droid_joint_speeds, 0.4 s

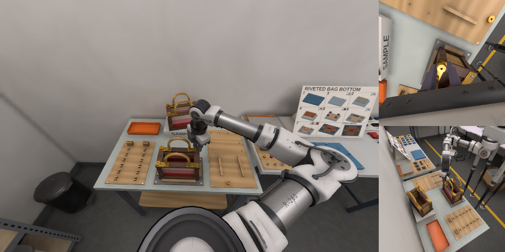R joints 65 92 -88 124 -87 90 114, 637 -21 146, 0 0 -100, -81 -58 0, 25. Torso joints 676. Base. Camera 252 3 665, 72 3 -70, 4 -100 0

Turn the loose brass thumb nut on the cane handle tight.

[-0.01, -0.01, 0.03, -0.01, 0.01, 0.04, -2.08, 0.78, -0.009, 0.000, 0.000, 0.000]
